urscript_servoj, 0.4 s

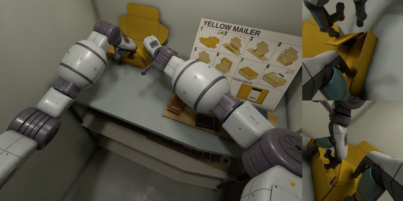R joints 105 34 -80 80 26 -30 41, 1017 -74 944, 58 6 -81, 70 48 54, 36, tips 21 19 154, 21 98 155, 8 54 93. L joints 92 6 -31 55 24 -71 -33, 1035 85 887, 24 38 -89, -70 70 11, 40, tips 22 -15 153, 21 -97 155, 8 -54 91. Torso joints 390. Base. Camera 337 -177 1463, 58 9 -81, 14 -99 -1
servoj([1.8247, 0.5922, -1.3885, 1.3979, 0.4476, -0.5218, 0.7200]) # right
rq_move(178) # right
set_thumb([0.021, 0.019, 0.154]) # right
set_index([0.021, 0.098, 0.155]) # right
set_middle([0.008, 0.054, 0.093]) # right
servoj([1.6067, 0.1002, -0.5385, 0.9631, 0.4133, -1.2409, -0.5707]) # left
rq_move(169) # left
set_thumb([0.022, -0.015, 0.153]) # left
set_index([0.021, -0.097, 0.155]) # left
set_middle([0.008, -0.054, 0.091]) # left
set_torso([0.390])
set_base([0.000, 0.000, 0.0000])

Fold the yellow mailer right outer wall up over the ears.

servoj([1.8787, 0.5376, -1.4557, 1.2358, 0.5442, -0.4203, 0.6619]) # right
rq_move(181) # right
set_thumb([0.021, 0.020, 0.154]) # right
set_index([0.022, 0.096, 0.155]) # right
servoj([1.7449, 0.0052, -0.5383, 0.6219, 0.4242, -1.0885, -0.6477]) # left
rq_move(171) # left
set_thumb([0.021, -0.019, 0.153]) # left
set_index([0.021, -0.102, 0.155]) # left
set_base([0.000, 0.000, -0.0002])
